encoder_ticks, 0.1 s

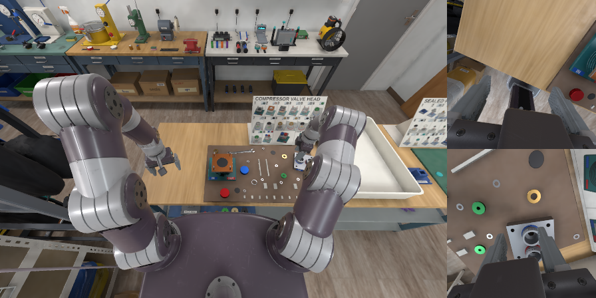R joints 26 54 15 71 1 41 -102, 499 -401 117, -1 2 -100, 97 -25 -1, 50. L joints 12 17 16 125 0 22 4, 351 248 215, 1 0 -100, 27 -96 0, 94. Torso joints 847. Base. Head 0 55. Camera 15 -1 852, 57 0 -82, 0 -100 0
2346,2664,2218,2857,2060,2511,885,50,2182,2239,2227,3476,2052,2294,2089,94,847,0,0,2048,2049,2674

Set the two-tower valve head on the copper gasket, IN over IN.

2396,2722,2187,2783,2051,2556,850,50,2182,2240,2227,3475,2051,2294,2090,94,847,0,0,2048,2048,2674
